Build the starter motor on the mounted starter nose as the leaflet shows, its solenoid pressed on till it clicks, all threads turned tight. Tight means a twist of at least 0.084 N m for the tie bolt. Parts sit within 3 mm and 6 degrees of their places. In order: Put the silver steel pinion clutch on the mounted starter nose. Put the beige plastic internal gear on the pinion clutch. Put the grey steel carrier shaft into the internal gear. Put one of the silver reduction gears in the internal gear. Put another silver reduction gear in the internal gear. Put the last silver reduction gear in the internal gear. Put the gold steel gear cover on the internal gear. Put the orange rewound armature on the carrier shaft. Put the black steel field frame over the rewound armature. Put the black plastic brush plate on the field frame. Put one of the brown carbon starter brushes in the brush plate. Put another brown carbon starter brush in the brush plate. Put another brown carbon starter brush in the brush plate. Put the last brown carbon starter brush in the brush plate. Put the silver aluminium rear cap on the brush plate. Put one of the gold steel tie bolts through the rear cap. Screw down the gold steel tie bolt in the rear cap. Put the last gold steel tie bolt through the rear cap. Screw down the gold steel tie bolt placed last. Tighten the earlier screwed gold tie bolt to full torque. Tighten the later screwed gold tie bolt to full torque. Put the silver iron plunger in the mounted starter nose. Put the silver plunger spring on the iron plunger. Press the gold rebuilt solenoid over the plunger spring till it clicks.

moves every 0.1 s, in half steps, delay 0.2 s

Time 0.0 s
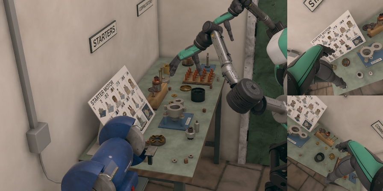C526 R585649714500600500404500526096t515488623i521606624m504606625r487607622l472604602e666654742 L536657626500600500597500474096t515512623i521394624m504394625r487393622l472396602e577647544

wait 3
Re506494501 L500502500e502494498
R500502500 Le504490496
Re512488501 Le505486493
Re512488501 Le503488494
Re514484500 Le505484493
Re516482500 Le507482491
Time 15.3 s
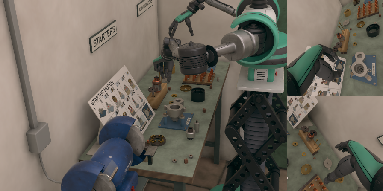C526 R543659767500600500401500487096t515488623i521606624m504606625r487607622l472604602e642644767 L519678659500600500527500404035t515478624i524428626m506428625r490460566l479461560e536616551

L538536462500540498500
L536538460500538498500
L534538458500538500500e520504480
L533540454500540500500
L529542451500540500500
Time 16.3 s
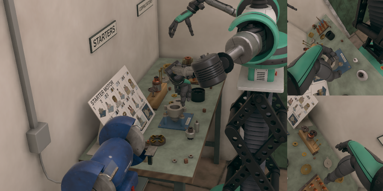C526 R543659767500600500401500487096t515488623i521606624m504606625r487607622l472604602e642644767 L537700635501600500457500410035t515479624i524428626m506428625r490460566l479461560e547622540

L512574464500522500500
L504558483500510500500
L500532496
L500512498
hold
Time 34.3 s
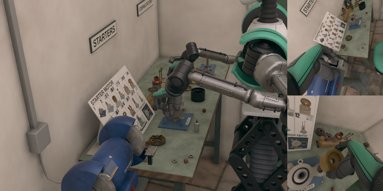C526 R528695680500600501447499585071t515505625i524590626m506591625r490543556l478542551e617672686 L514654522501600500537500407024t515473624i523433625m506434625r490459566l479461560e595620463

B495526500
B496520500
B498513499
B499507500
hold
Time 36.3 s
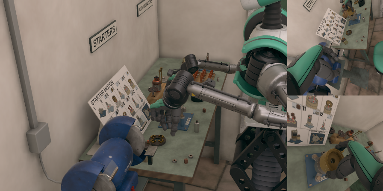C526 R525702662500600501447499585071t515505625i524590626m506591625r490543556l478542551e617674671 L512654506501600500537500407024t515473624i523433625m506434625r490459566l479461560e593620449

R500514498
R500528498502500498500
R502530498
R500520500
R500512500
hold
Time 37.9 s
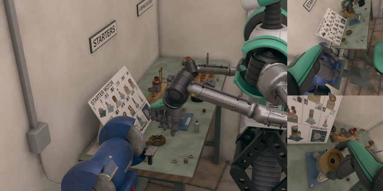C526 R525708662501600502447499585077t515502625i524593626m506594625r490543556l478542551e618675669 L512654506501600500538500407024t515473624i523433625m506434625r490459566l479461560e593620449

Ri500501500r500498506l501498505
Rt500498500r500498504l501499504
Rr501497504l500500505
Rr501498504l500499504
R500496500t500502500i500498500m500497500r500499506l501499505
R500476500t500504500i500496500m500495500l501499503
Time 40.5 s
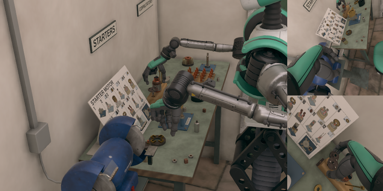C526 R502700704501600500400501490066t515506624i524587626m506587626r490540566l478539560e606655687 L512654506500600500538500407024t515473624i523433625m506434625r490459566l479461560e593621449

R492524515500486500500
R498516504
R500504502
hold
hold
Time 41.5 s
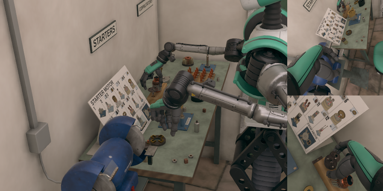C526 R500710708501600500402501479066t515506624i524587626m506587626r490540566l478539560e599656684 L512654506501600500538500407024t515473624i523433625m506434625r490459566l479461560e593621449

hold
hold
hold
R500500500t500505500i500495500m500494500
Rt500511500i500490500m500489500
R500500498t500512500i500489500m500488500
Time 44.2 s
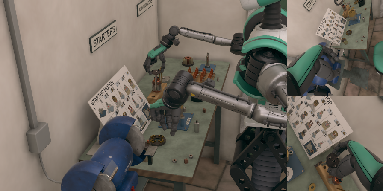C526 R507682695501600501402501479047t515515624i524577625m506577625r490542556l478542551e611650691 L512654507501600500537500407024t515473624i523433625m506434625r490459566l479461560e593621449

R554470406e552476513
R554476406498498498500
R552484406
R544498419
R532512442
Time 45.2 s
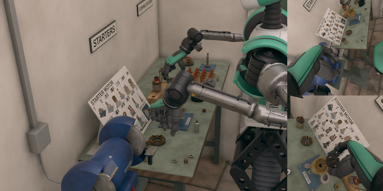C526 R525682662501600501403502477047t515515624i524577625m506577625r490543556l478542551e628645693 L512654506501600500538500407024t515473624i523433625m506434625r490459566l479461560e593620449

hold
hold
hold
R500514500
R500532500
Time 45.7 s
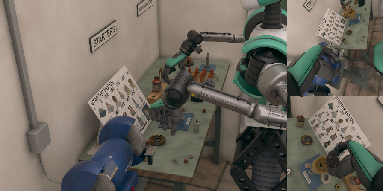C526 R525682662501600501403501477047t515515624i524577625m506577625r490543556l478542551e628646693 L512654506501600500538500407024t515473624i523433625m506434625r490459566l479461560e593620449

R500540500
R500540500
R500540500
R500540500
R500540500
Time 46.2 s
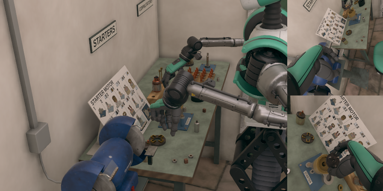C526 R525692662501600501403501477047t515515624i524577625m506577625r490543556l478542551e629649691 L512654506501600500538500407024t515473624i523433625m506434625r490459566l479461560e593620449

R500538498
R500534500
R502524500
R500512500
hold
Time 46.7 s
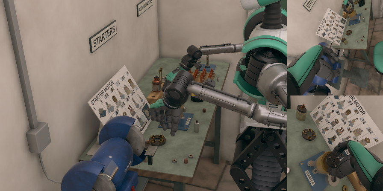C526 R525702662501600501403502477047t515515624i524577625m506577625r490543556l478542551e630652689 L512654506501600500538500407024t515473624i523433625m506434625r490459566l479461560e593620449

R500498500
hold
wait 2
Rt501511499i499494500m500494499
Rt499500500i500499500m500499500
Rt500499500i500501500m500501500
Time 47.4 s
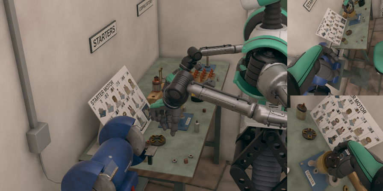C526 R525702662501600501403501477047t515515624i524577625m506577625r490543556l478542551e630652689 L512654506501600500538500407024t515473624i523433625m506434625r490459566l479461560e593620449

Rt500499500i500502500m500502500
Rt500498500i500503500m500502500
Rt500497500i500503500m500502500
Rt500495500i500506500m500505500r500498504l500499503
R500502500i499506500r500499503
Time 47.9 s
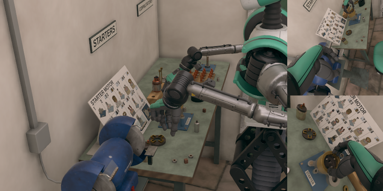C526 R525702662501600501403501477051t515513625i524579625m506579626r490543556l478542551e630652689 L512654506501600500537500407024t515473624i523433625m506434625r490459566l479461560e593620449

Rt500498500i499507500r500498507l501498506
Rr500499504l500499503
Rt500501500i500506500r500500504l500500503
Ri500506500r500500502l500500502
Rr500500502
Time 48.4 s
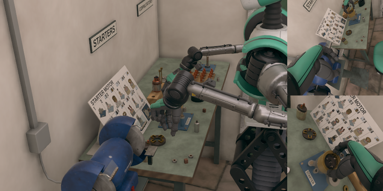C526 R526702662501600501403501477058t515510625i523582625m506583625r490541562l478540556e630652689 L512654506500600500537500407024t515473624i523433625m506434625r490459566l479461560e593620449

Ri500507500r500500502
Ri500499500m501502500r500500502l501500501
R500494500i500496500r500499501
R500480500r500499501
R500476500m500501500l500499501
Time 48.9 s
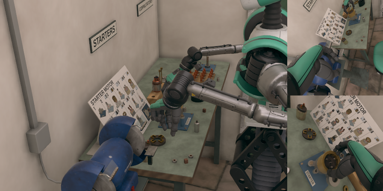C526 R525702662501600501403501477059t515510625i523586625m507583625r490541565l479540559e630652689 L512654506501600500538500407024t515473624i523433625m506434625r490459566l479461560e593620449

Rm499500500
R500496500m499499500
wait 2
Rt500499500i500501500m500499500
Rt500495501i498506501m499488496
Rt500487501i495514501m499470481
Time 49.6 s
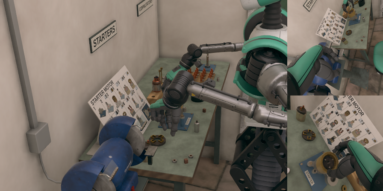C526 R525699662501600501403501477058t515510625i523584625m506583625r490540566l478539560e629651690 L512654506501600500538500407024t515473624i523433625m506434625r490459566l479461560e593620449

Rt500481499i493519499m500464462
Rt500483497i494515497m501473459
hold
Rt500495499m501497488
Rm500499494
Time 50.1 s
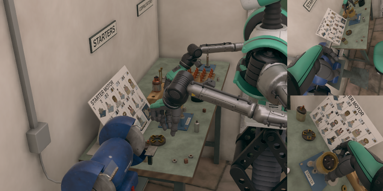C526 R525699662501600501403501477069t515491624i516604624m506544585r490540566l478539560e629651690 L512654506501600500538500407024t515473624i523433625m506434625r490459566l479461560e593620449

Rm500500495
hold
Rt500505501i499495501m500501498
R498498482500498500500t500512502i499487502
R495498456t500515501i500483498
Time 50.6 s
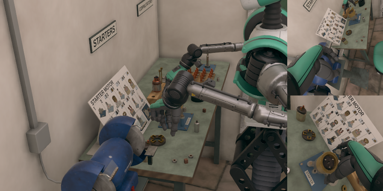C526 R525699662501600501403501477072t515488623i516606624m506543574r490540566l478539560e629651690 L512654506501600500538500407024t515473624i523433625m506434625r490459566l479461560e593620449

R494498426500496500500t500514496i500486494
R494498402500494500500t500511491i500488487
R492502388500494500500t501512484i501489485
R490504386500494500500t501509486i502490489
R490508386500494500500t501511491i502490495
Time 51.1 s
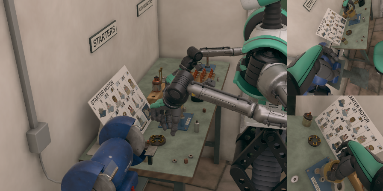C526 R524699645501600501403502474040t515508619i515582616m506544574r490540566l478539560e622661684 L512654506501600500538500407024t515473624i523433625m506434625r490459566l479461560e593620449

R492510388500492500500t500509497i500497500
R492516388500492500500t500512497i501491497m500500499r500500499l501500499
R492522390500494502500t500501499i500497500m500500501r499500500l501500500
R492530390500494502500t500500499i500497500r500500501
R492536392498494500500t501498500m500500501r500500501
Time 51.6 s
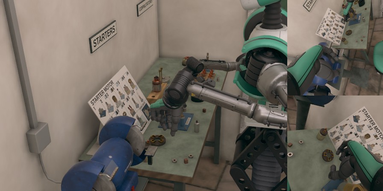C526 R522702615502600501405502468017t516524606i517569607m506544574r490540566l479539559e609674669 L512654506501600500538500407024t515473624i523433625m506434625r490459566l479461560e593620449

R491548400498494500500t501502500
R492560408498494500500t501511497i502488495m500500498r500500498l500500499
R496574424500496502500t500500501i500500499m500500499r500500499
R498586442500498502500t500500501i500502501m500500501l500500501
R499582468m500500501r500500501l500500501
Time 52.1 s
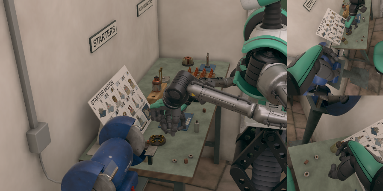C526 R519715589501600501407502463010t517528605i518563606m506544574r490540566l479539559e603681653 L512654506501600500537500407024t515473624i523433625m506434625r490459566l479461560e593620449

R499564488498498500500t500499500
R502538500
R502516502
hold
hold
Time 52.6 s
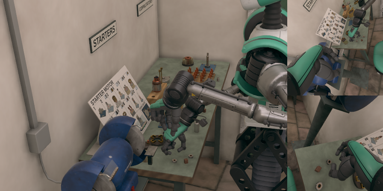C526 R519731582501600501408501461016t517526606i517568608m506544574r490540566l479539560e604683649 L512654506501600500537500407024t515473624i523433625m506434625r490459566l479461560e593620449

hold
hold
hold
R498498502
hold
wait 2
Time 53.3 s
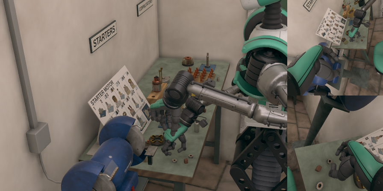C526 R519731583501600501408501461016t517526606i517568608m506544574r490540566l479539560e604683649 L512654506501600500538500407024t515473624i523433625m506434625r490459566l479461560e593620449

R500514500
R500530498
R500540498
R500540500
R500532502
R500520502
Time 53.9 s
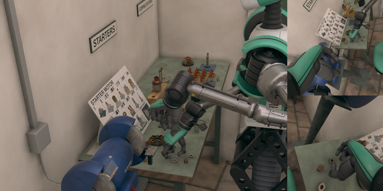C526 R519737582501600501408501461016t517526606i517568608m506544574r490540566l479539560e605684647 L512654506501600500538500407024t515473624i523433625m506434625r490459566l479461560e593620449

R500510500
hold
hold
Rt500503500i500497500
Rt501508500i501491500
R500500500t500506500i500499499
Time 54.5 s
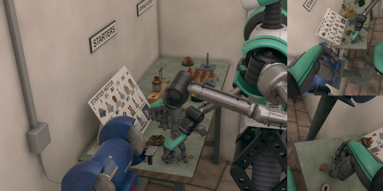C526 R519741583501600501408501461016t517526606i517568608m506544574r490540566l479539560e605684647 L512654506501600500538500407024t515473624i523433625m506434625r490459566l479461560e593620449

Rt500502499i500498498m500500499r500500499l500500499
Rt500503498i500496498m500500497r500500497l501500497
R500500500t501504498i501494498
Rm500500497r500500497
Rt501505499i501495499m500500497r500500497l501500497
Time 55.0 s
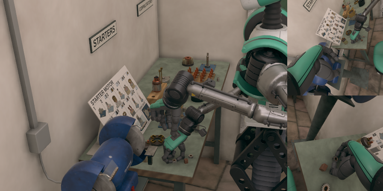C526 R519741582501600501408501461006t518532605i518562607m506543572r490540564l479539558e605684647 L512654506501600500538500407024t515473624i523433625m506434625r490459566l479461560e593620449

Rm500500497
Rt500505498m500500497r500500497
Rt500506498i501494498m500500497r500500497l500500498
R500498500m500500497l500500498
R500478502
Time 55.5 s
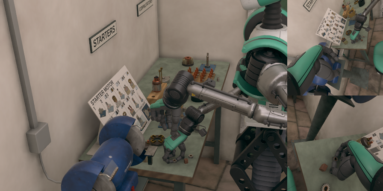C526 R519741582501600501408501461005t518532606i518562607m506544568r490540560l480539555e605684647 L512654506501600500538500407024t515473624i523433625m506434625r490459566l479461560e593620449

R501456506m500500497r500501498l500501498
R501434526
R505426548
R507428568500498500500m500501499r499501499l500501499
R507436580500496500500
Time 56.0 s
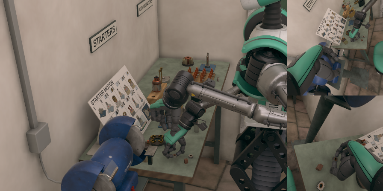C526 R519731586500600501408501461005t518533606i518561608m506544564r491540557l479540552e606682652 L512654506501600500537500407024t515473624i523433625m506434625r490459566l479461560e593620449

R507444588e512464575
R508450592500496498500r500502499l500501500e516458575
R508456594500496498500e524456572
R508458596500496500500
R510464597500496500500
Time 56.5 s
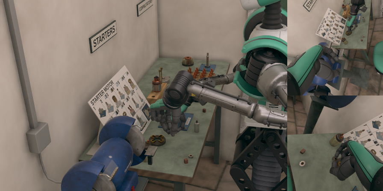C526 R521715608501600501409501459006t518533606i518561608m506545563r490542556l478541551e611673671 L512654506501600500537500407024t515473624i523433625m506434625r490459566l479461560e593620449

R508466598500496500500
R508470598500496498500
R509472600
R509474602500496500500
R511478599500496500500
